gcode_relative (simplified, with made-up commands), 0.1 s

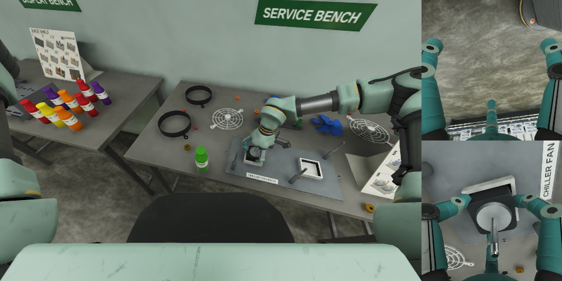R 455 -205 50, 0 0 -100, -50 86 0, 66, tips 0 -42 146, 35 21 146, -35 21 146. L 165 588 340, 0 0 -100, 0 -100 0, 142, tips 0 82 147, 71 -41 147, -71 -41 147. Base. Head 0 52. Camera 102 1 588, 62 0 -79, 0 -100 0

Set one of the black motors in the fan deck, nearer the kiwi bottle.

T1 G91 G1 X-0.1 Y0.0 Z-0.4 A0.0 B0.0 C0.0 S51.0
T1 M100 (index) 1.1 -1.4 0.0
